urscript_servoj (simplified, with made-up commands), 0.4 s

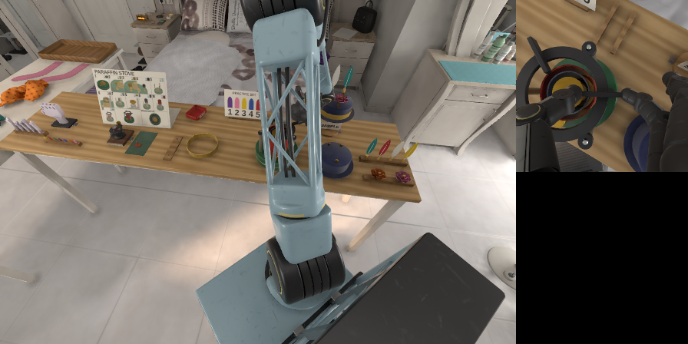R joints 18 30 -36 120 79 34 -6, 572 -433 206, 49 -10 -87, -29 -95 -5, 57, tips 0 -42 176, 30 95 176, 0 38 178, -30 94 176. Torso joints 567. Base. Camera 2 160 871, 50 -35 -79, -57 -82 0
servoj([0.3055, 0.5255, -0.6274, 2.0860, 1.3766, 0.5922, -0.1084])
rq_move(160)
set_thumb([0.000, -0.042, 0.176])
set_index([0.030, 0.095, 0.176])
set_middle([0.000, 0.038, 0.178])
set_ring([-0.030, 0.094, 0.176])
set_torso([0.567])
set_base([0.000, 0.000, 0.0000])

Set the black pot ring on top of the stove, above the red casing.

servoj([0.3057, 0.5264, -0.6271, 2.0855, 1.3773, 0.5922, -0.1088])
rq_move(161)
set_thumb([0.000, -0.043, 0.176])
set_middle([0.000, 0.040, 0.178])
set_base([0.000, 0.000, -0.0002])
